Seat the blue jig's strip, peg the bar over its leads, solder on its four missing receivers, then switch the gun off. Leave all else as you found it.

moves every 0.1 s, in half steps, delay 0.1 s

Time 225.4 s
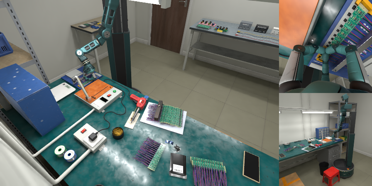C541 R393692519500600500419500559002t500491637i508505636m492505637e428604561

hold
hold
R501502499
R501506499
hold
R500504500
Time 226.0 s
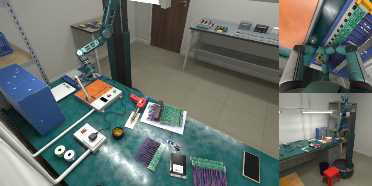C541 R393692519500600500419500559002t500491637i508505636m492505637e428604561

hold
hold
R500500500
hold
hold
Rt500501499i499499499m500499500
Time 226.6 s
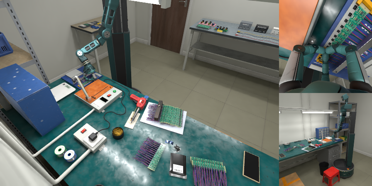C541 R393693519500600500419500559002t500491637i508505636m492504637e428604561

Rt500499500i499500500
Ri501501500m499501500
Rt500498500
Rt500499500m498501500
hold
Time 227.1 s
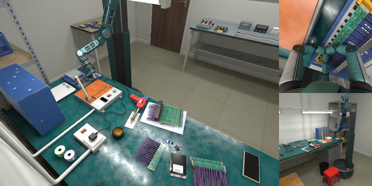C541 R393693519500600500419500559005t500489637i509505636m491505636e428604561

hold
Rt500505500i496498500m504497500
hold
Rt500505500i496497500m504497500
Rt500502498i498499498m502499498
R500502500
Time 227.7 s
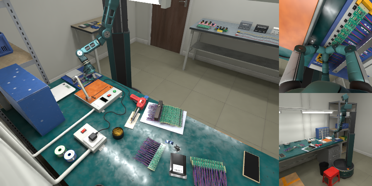C541 R393693519500600500419500559001t500491638i508504638m492505638e428604561

hold
hold
hold
Rt500501499
Ri499500499m501500499
Rt500499500i501500500m499500500
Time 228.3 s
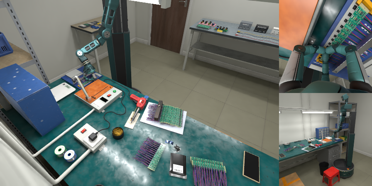C541 R393693519500600500419500559002t500491637i508505637m492505637e428604561

Ri501501500m499501500
Rt500497500i502501500m498501500
Rt500495500i504502500m496502500
Rt500495500i504502500m496502500
hold
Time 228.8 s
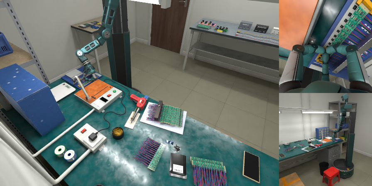C541 R393693519500600500419500559007t500488637i510506637m490506637e428604561

hold
Rt500500499
R500498500
R500496500
R501494501
R501484501
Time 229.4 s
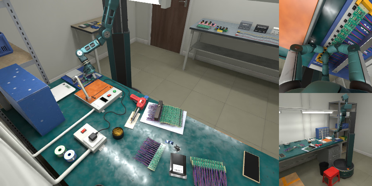C541 R393693519500600500419500559013t500485636i513507637m487507637e428604561

R500470500
R499456499
R500450500
R500454500
R500462500
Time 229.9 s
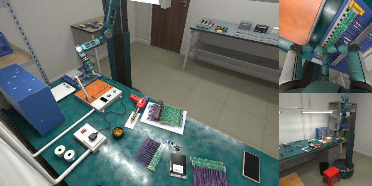C541 R393684519500600500419500559013t500485636i513507637m487507637e432606563

R501478501
hold
hold
hold
Rt500494506i506503505m494503505
Rt500478515i523513516m477513516
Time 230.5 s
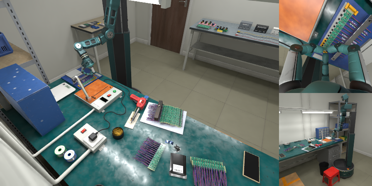C541 R393678519500600500419500559013t500485636i513507637m487507637e433606564

Rt500453518i541524518m459524518
Rt500444509i550529509m450529509
Rt500458501
Rt500476497i522513496m478513496
hold
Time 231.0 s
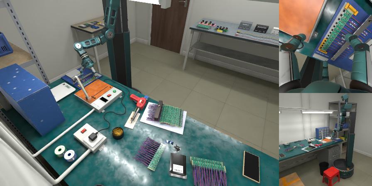C541 R393678519500600500419500559131t500426654i564537655m436537655e433606564

hold
hold
R500492500
R500482500
R500472500
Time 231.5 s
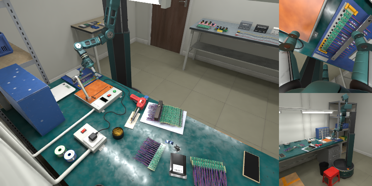C541 R393678519500600500419500559148t500416653i573542652m427542652e433606564

R501466499
R501478499
R500494500
hold
hold
Rt500505500i495497500m504497500
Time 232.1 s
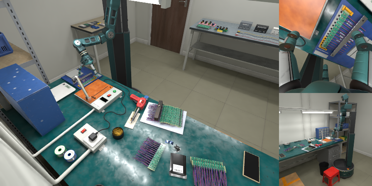C541 R393672519500600500419500559148t500416653i573542652m427542652e434606565

Rt500512503m511494503
Rt500521505i495497500m512493503
Rt500520504m512493502
Rt500515502m509495500
Rt500510500m507496499
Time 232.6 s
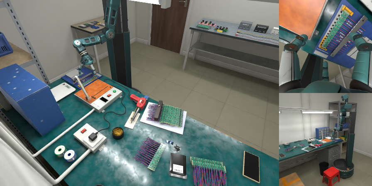C541 R393672519500600500419500559121t500439657i567539652m441534655e434606565

Rt500508499m507496499
Rt500508498m507496498
Rt500508497m507496498
Rt500509497
Rt500508497
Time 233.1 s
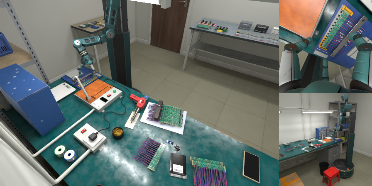C541 R393672519500600500419500559103t500453655i567538652m452527653e434606565

hold
R503498497500498500500
R513498482500490497500
R525496463500482497500
R538494442497472497500
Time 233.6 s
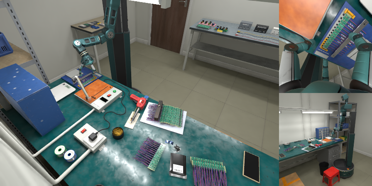C541 R395672516501600500416501555098t500459652i567538652m453527652e434606564

R549496429497462497500
R560496423498454496500
R570496421498450496500
R574498422499448499500
R579498426499448501500
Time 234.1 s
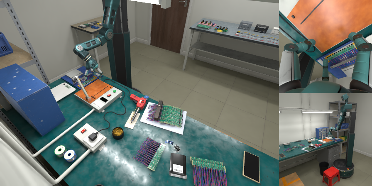C541 R411671497503600499402503518098t500459652i567538652m453527652e432603553

R583498430499446501500
R585498434499444501500
R588498439497444503500
R590496443496442504500
R596492446496438504500
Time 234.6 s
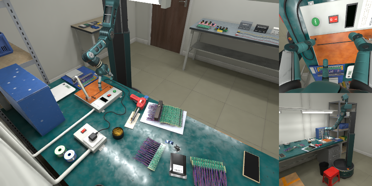C541 R434670479500600499406500466098t500459652i567538652m453527652e437597535

R599488449495436506500
R603484452493436505500
R606478455493434505500
R608470459493432505500
R608464462492432506500
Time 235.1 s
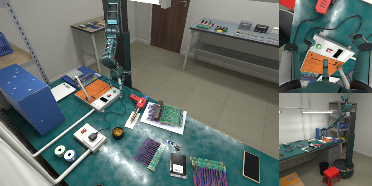C541 R462666466497600493444493418098t500459652i567538652m453527652e451587519

R607460466492434506500
R603456471493438505500
R591456479493446505500
R574458483495456503500
R556466488496468502500
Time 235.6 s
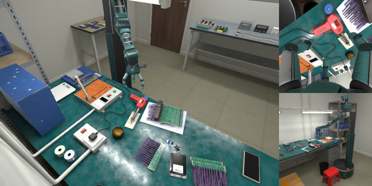C541 R490655458498599485498485401098t500459652i567538652m453527652e471574510

R539474492497478500500
R520488496499488501500
hold
hold
hold
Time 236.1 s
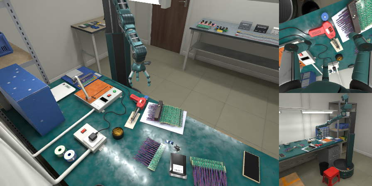C541 R497650456500598483513483402098t500459652i567538652m453527652e478567507

R499490501501500499500
R500480500504500498500
R500486500
hold
hold
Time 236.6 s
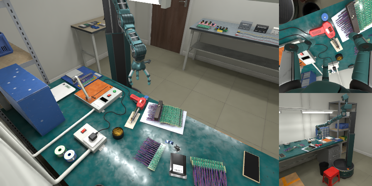C541 R497648457500599484512485402098t500459652i567538652m453527652e478567507

hold
R500496500
R501494499
hold
hold
hold
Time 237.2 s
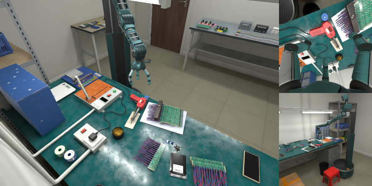C541 R497647456500599484512484402098t500459652i567538652m453527652e478567507

R500502500
R500510500e500510500
R500522500e500526500
R499536501e500538500
R499544499e501532496
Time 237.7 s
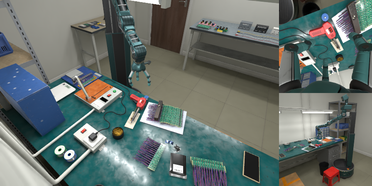C541 R497651456500599484512485402098t500459652i567538652m453527652e478570507

R499552499e505514486
R501546499e505518488
R501540499e503534497
R500540500e500546503
R500540500e500546503
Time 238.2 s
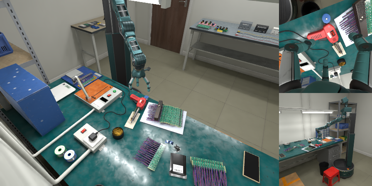C541 R497663456500599484512484402098t500459652i567538652m453527652e478577505

R500540500e500542500
R500542500e501538499
R500542500e501536499
R500538500e500544503
R500536500e500546503
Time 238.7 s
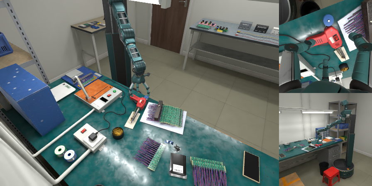C541 R497675456500599484512485402098t500459652i567538652m453527652e478589505

R500538500e500544503
R500542500e503534497
R500542500e503534497
R500538500e501544501
R500538500e500544503
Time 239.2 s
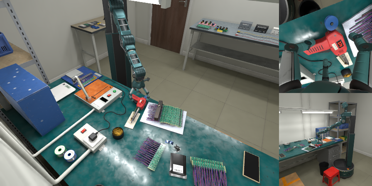C541 R497686456500599484512484402098t500459652i567538652m453527652e478600505

R500534500e499554507
R500522500e498556511
R500510500e499534507
Re501508501
hold
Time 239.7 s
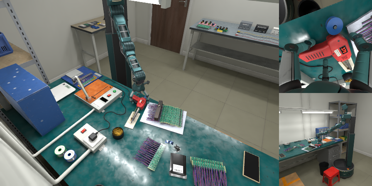C541 R497692456500599484512485402098t500459652i567538652m453527652e478612507

hold
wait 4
Rt500505500i496497500m505497500
hold
Rt500499500i496498500
Rt500498500i496498500m504498500
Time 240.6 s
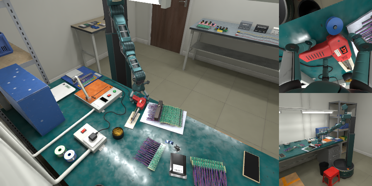C541 R497692456500599485512485402091t500461653i563537653m457525652e478612507

Ri496498500m504498500
Ri496498500m504498500
Ri496497500m500500501
Rt500503499i496498501m503498500
Rt500507498i492495501m508495498
Rt500508498i489494501m511494497
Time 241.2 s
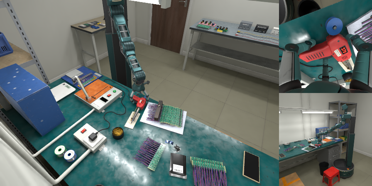C541 R497692456500599484512484402086t500461652i559534652m460523653e478612507

Rm511494498
hold
hold
hold
Ri490494501
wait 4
Rm510495498
hold
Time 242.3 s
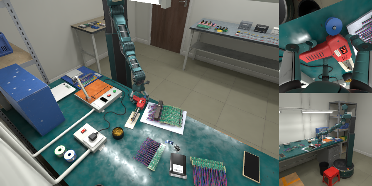C541 R497692456500599484512485402082t500463652i558533653m461523652e478612507

hold
Rt500511497i481490501m518490496
Rt500520494i469483498m528485491
Rt500521493i466481497m531483489
Rt500516494i465481496m530484488
Rt500513495i465481496m530484488
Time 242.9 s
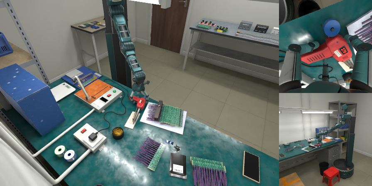C541 R497692456500599484512484402073t500471650i555532653m463521652e478612507

Ri465482496m530484488
Rt500512495i465482496m531485488
Rt500507498i475488499m523489493
Rt500502499i482493500m517493496
Rt500499500i486495500m513496497
Rt500497501i489498501m511498498
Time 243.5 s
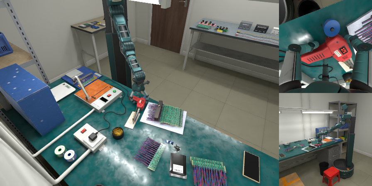C541 R497692456500599484512484402074t500470650i555532653m463521652e478612507

Rt500497501i492499500m509499498
Rt500496501i494500500m509499499
Ri495500500m509499499
Ri494500501m511497499
Rt500507498i485495501m520493496
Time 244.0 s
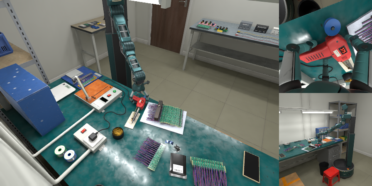C541 R497692456500599485512485402082t500464652i556532653m459524652e478612507

Rt500516495i472488499m531487491
Rt500520493i466485497m535484488
Rt500517494i465484496m532486488
Rt500513495i464484496m531487489
Ri465485496m531487489
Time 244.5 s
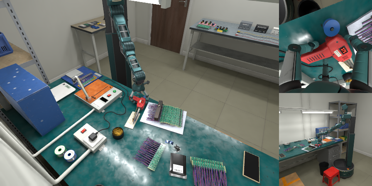C541 R497692456500599484512484402074t500470650i555532653m464521652e478612507

Rt500512496i467486497m529488490
Rt500506498i476492499m522493494
Rt500502500i482495500m517496496
Rt500498501i487498501m513498498
Rt500496501i490499500m510500498
Rt500496501i493500501m509500499
Ri494500501m509499499
Rt500498500i496500500m508499499
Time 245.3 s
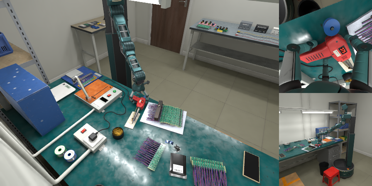C541 R497692456500599485512485402080t500465652i556532653m460523652e478612507

Rt500502500i492499501m513496498
Rt500511497i481493500m523491494
Rt500520493i469486497m533485488
Rt500520493i466485497m534485488
Rt500515494i465484496m530487489
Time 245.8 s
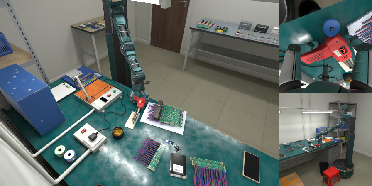C541 R497692456500599485512485402074t500470651i555532653m464521651e478612507

Ri465485496m530487489
Ri465485496m531487489
Rt500511497i470488498m527490492
Rt500505498i478493499m520494495
Rt500501500i484496500m515497497
Rt500498500i488498500m512498498
Rt500497501i491499501m510500499
Rt500497501i493500501m509499499
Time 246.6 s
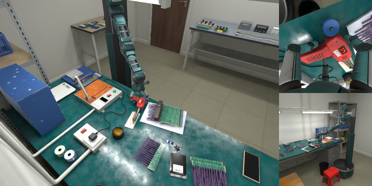C541 R497692456500599484512484402076t500468651i555532653m462522652e478612507

Ri495500501m509499499
Rt500498500i496501500m508499499
Rt500506498i488497500m518494496
Rt500515495i476490499m528488492
Rt500521493i468486497m535484488
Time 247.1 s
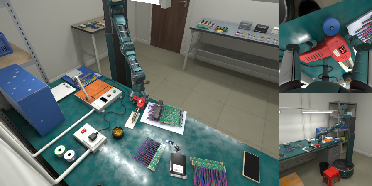C541 R497692456500599485512485402081t500464652i555532653m460523652e478612507

Ri467485497m532485489
Rt500514495i466485496m530487489
Ri466485496m530487489
Ri466485496m530487489
R500496500i466486496m531487489e501494501
R500484500i466486496m531487489e501484501
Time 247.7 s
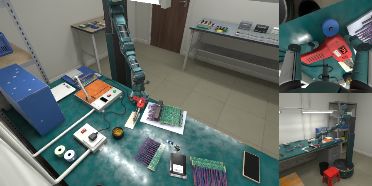C541 R497692456500599484512485402073t500470651i554531653m464521652e478612507

R500468500i466486496m531487489e501468501
R500452500i466486496m531487489e500464503
R499442501i466486496m531488489e498470509
R499446501i466486496m531488489e499468507
R500452500i466486496m531488489e500460503
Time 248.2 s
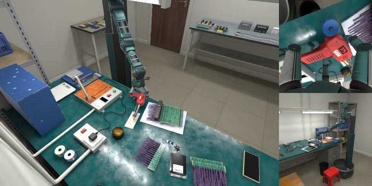C541 R497681456500599484512485402073t500470651i554531653m464521652e477605508

R500456500i465486496m531488489e500458500
R500456500t500513495i465486496m531488489e501458501
R500456500i465487496m532488489e500458500
R500462500i465487496m532488489e501454499
R500474500i465487496m532488489e504450493
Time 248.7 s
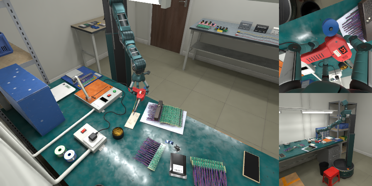C541 R497670456500599485512485402073t500469651i554531653m464521652e477594508

Ri465487496m532488489
Ri465487496m532488489
Rt500512496i465487496m532488489
Ri465487496m532488489
Ri465487495m532488488
R500500503500510500500i465487495m532488488
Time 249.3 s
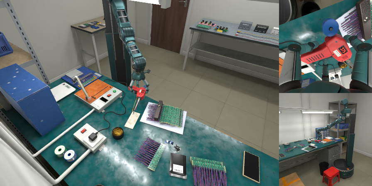C541 R497667456500599485512485402073t500469651i554531653m464521652e478587507

R496512507498540496500i465487495m532488488
R492518512499568492500i465487496m533488489
R485512511502578489500i465488495m533488488
R478498507502576486500i465488495m533489488
R469488505503570484500i465488495m533489488
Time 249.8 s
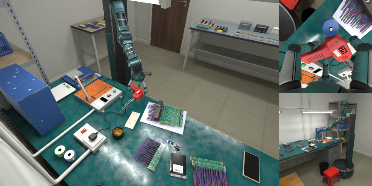C541 R495670458499599485470486406073t500469651i554531653m464521652e472596512

R463480505505564486500t500511496i465488495m533489488
R459470504503560484500i465488495m533489488
R454464507502556486500i465488495m533489488
R445460510500552484500i465488495m533489488
R441458515502550483500i465488495m533489488
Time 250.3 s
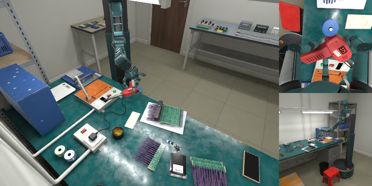C541 R485664460505599488420497440073t500469651i554531653m464521652e460609521

R436456518500548482500i465488495m533489488
R429454523499546483500i464488495m532490488
R423454530496544483500i464488495m533490489
R419456538496544483500t500510497i464489495m533490489
R416460546496546483500i464489495m533490489
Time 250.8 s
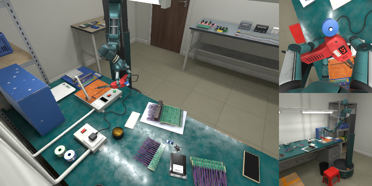C541 R467653465515597483403512480073t500469651i554531653m464521652e448618534

R414466552493544483500i464489495m533490489
R418474556493542483500i464489495m533490488
R423482557493540483500i464489495m533490488
R428490557493538486500i464489495m533490489
R434498557493536486500i464489495m533490489
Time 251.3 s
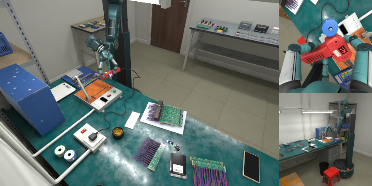C541 R445644478522593470406529519073t500469651i554531653m464521652e441625553

R441506555493536486500i464489495m533490489
R447514552493536486500i464489495m533490489
R456526544495530488500t500509497i464489495m533490488
R469536532497520492500i464489495m534490488
R485540516498510496500i464490495m534490488
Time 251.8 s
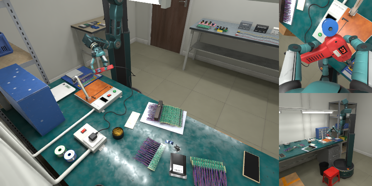C541 R429647492523587457422543545073t500469651i554531653m464521652e445628569

R496536504i464490495m533490489
R500520500i464490495m533490489
Ri464489494m534490488
Ri464489494m534491488
Ri464490495m533491489
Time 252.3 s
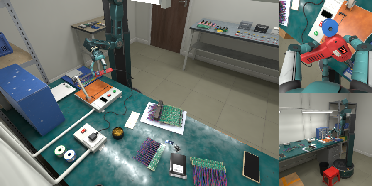C541 R427655494522587455425545549073t500469651i554531653m464521652e448629572

Ri464490495m533491489
Ri464490495m533491489
Ri464489495m534491488
R500498500t500508497i464489495m534491488
Ri464490495m533491489
